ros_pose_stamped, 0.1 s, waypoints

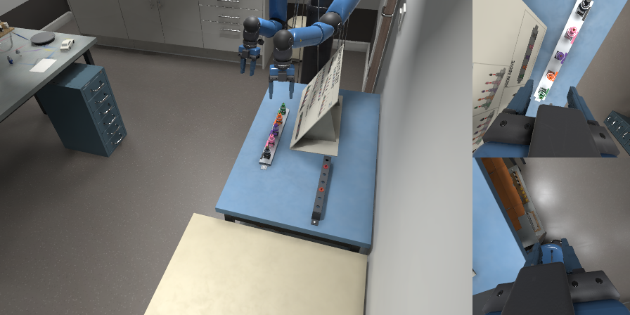R 399 -280 133, 24 -5 -97, -20 -98 0, 40. L 663 -58 214, 16 4 -99, 25 -97 0, 70. Base. Camera 1853 163 1067, -66 -24 -71, -30 95 -4
right_pose: {position: {x: 0.3986, y: -0.2799, z: 0.1334}, orientation: {x: 0.987, y: -0.100, z: 0.124, w: 0.013}}
right_gripper: {position: 0.0401}
left_pose: {position: {x: 0.6632, y: -0.0581, z: 0.2143}, orientation: {x: -0.988, y: -0.125, z: -0.085, w: 0.011}}
left_gripper: {position: 0.0699}
base: {forward: 0.0000, left: 0.0000, turn_left: 0.000}

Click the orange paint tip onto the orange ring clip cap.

right_pose: {position: {x: 0.3985, y: -0.2797, z: 0.1335}, orientation: {x: 0.987, y: -0.100, z: 0.124, w: 0.013}}
left_pose: {position: {x: 0.6637, y: -0.0584, z: 0.2233}, orientation: {x: -0.988, y: -0.125, z: -0.086, w: 0.014}}
left_gripper: {position: 0.0700}
base: {forward: -0.0001, left: -0.0005, turn_left: -0.001}
